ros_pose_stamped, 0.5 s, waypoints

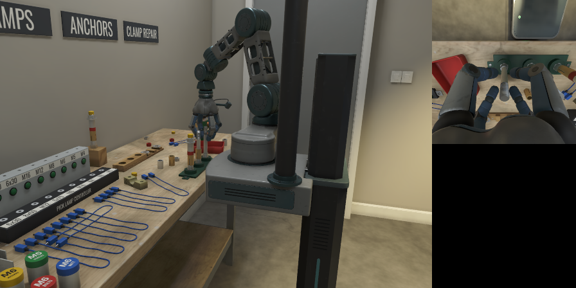R 325 -304 114, 0 0 -100, 71 71 0, 40, tips 0 -29 157, 30 0 157, 0 30 157, -29 0 157. Base. Camera -146 1024 452, 29 -92 -26, -95 -31 1
pose: {position: {x: 0.3246, y: -0.3039, z: 0.1144}, orientation: {x: -0.382, y: -0.924, z: -0.001, w: 0.000}}
gripper: {position: 0.0399}
thumb: {thumb_x: 0.0000, thumb_y: -0.0293, thumb_z: 0.1575}
index: {index_x: 0.0296, index_y: 0.0000, index_z: 0.1572}
middle: {middle_x: 0.0000, middle_y: 0.0296, middle_z: 0.1572}
ring: {ring_x: -0.0293, ring_y: 0.0000, ring_z: 0.1573}
base: {forward: 0.0000, left: 0.0000, turn_left: 0.000}

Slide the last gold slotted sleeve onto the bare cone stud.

pose: {position: {x: 0.3329, y: -0.2964, z: 0.1961}, orientation: {x: -0.403, y: -0.915, z: -0.001, w: -0.001}}
gripper: {position: 0.0409}
thumb: {thumb_x: 0.0000, thumb_y: -0.0295, thumb_z: 0.1576}
index: {index_x: 0.0297, index_y: 0.0000, index_z: 0.1571}
middle: {middle_x: 0.0000, middle_y: 0.0298, middle_z: 0.1571}
